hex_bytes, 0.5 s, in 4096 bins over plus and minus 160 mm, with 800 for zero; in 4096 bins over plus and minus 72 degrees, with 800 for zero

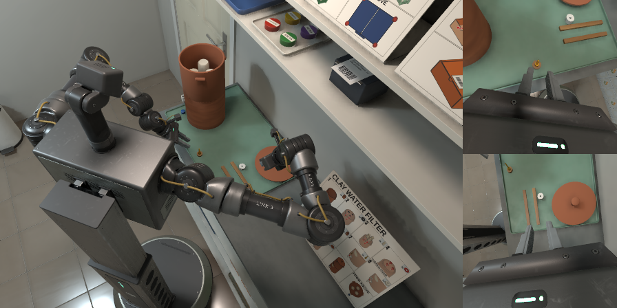R 144 1057 725, -27 87 42, 84 0 55, 26. L -189 1210 930, 65 76 4, 6 0 -100, 26. Base. Camera 1317, 1 81 58, 100 -1 0

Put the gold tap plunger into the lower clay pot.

8008008008038037FDC338007FD82B8017F9808C3C800800800
